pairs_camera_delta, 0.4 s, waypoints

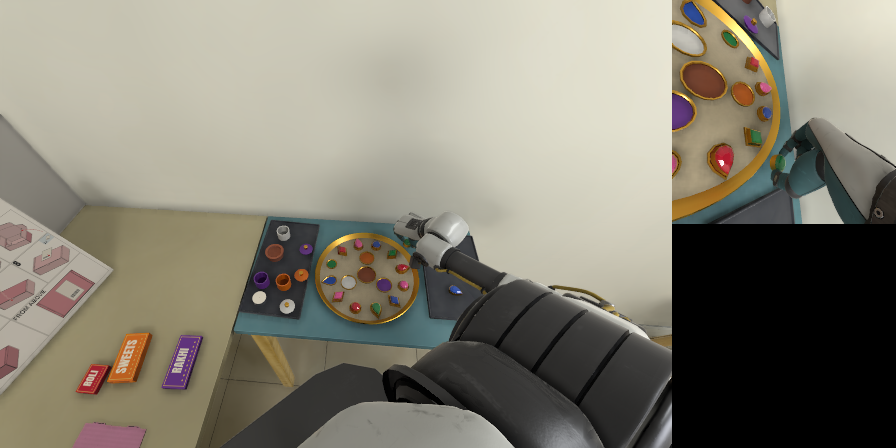R 218 53 894, 23 41 88, -74 -52 44, 12, tips 15 28 124, 16 64 125, 6 45 63, -10 42 56, -22 42 51. Base. Head -36 50. Camera 1547, 0 -64 -77

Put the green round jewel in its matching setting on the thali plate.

position x=-109 y=+19 z=-17 rotation rx=+0.5 ry=+15.5 rz=+18.3 grip=-12 thumb thumb_x=+1 thumb_y=+12 thumb_z=-3 index index_x=+2 index_y=-11 index_z=-4 middle middle_x=+0 middle_y=+0 middle_z=+0 ring ring_x=+0 ring_y=+0 ring_z=+0 little little_x=+1 little_y=-1 little_z=+0 | base forward=+0 left=+0 turn_left=+0.0
